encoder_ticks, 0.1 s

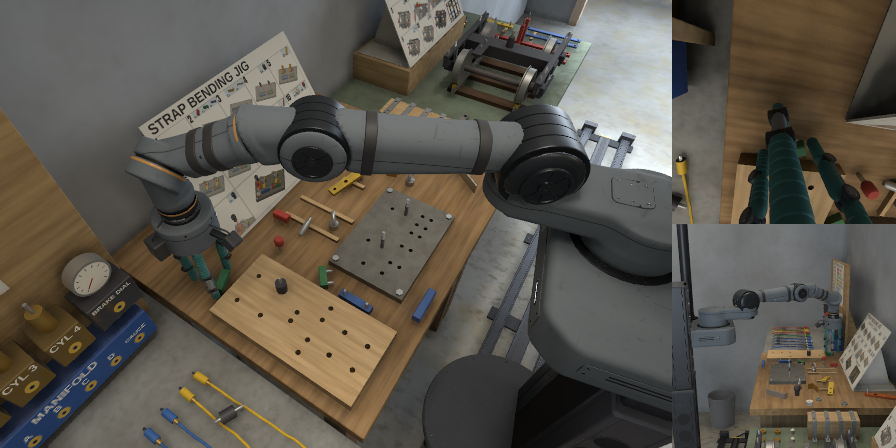R joints -1 -17 79 33 -23 81 -47, 707 163 27, -1 0 -100, 67 -74 -1, 61. Torso joints 862. Base. Camera 298 487 741, 25 -58 -77, -93 -37 -2
2040,1851,2950,2425,1791,2964,1513,61,862,0,0,2048

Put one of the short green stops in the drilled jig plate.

2040,1852,2950,2425,1791,2965,1513,44,862,0,0,2048
